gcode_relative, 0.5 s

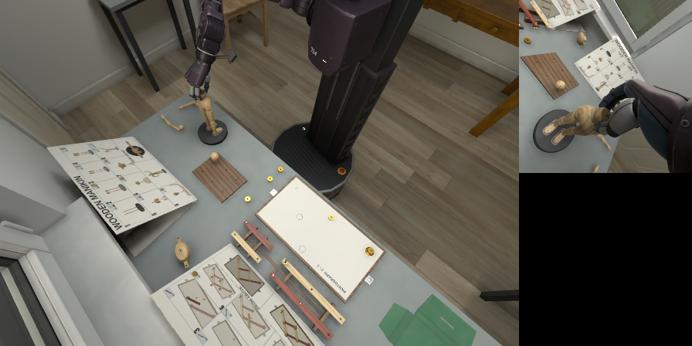R 524 -122 950, 6 -10 -99, 91 41 1, 24, tips 12 20 105, 19 56 105, 6 58 105, -9 35 48, -18 35 43. Base. Camera 693 535 1606, -23 -40 -89, -84 53 -2

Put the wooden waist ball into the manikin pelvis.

G91 G1 X-0.5 Y-0.1 Z-1.4 A0.0 B0.0 C0.0 S9.3
M100 (thumb) 0.5 -5.1 1.0
M100 (middle) -0.8 3.9 1.4
